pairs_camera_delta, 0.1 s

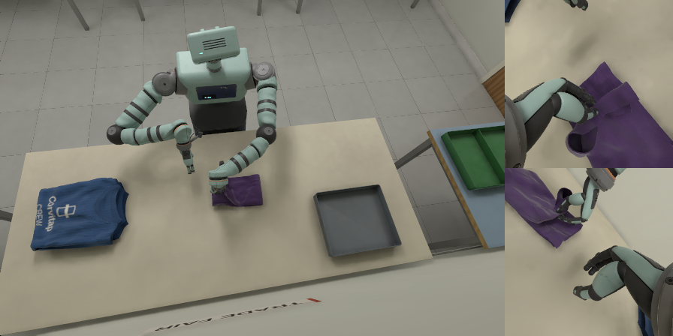R -292 -8 1212, -6 40 91, 16 91 -39, 34, tips 13 16 105, 18 63 105, 4 63 105. L -136 103 1211, 49 21 85, 83 -40 -38, 0, tips 14 -36 104, 20 -47 105, 3 -48 105. Base. Camera 1202, 6 -40 -92

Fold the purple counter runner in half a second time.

R: position x=+0 y=+0 z=+0 grip=+1 thumb thumb_x=-1 thumb_y=+1 thumb_z=+0 index index_x=+0 index_y=+0 index_z=+0 middle middle_x=+0 middle_y=+0 middle_z=+0 | L: position x=-1 y=+1 z=+0 rotation rx=-0.4 ry=-0.4 rz=+0.2 thumb thumb_x=+1 thumb_y=-18 thumb_z=-8 index index_x=-3 index_y=+13 index_z=-6 middle middle_x=+1 middle_y=+5 middle_z=-2 | base forward=+0 left=+0 turn_left=+0.0
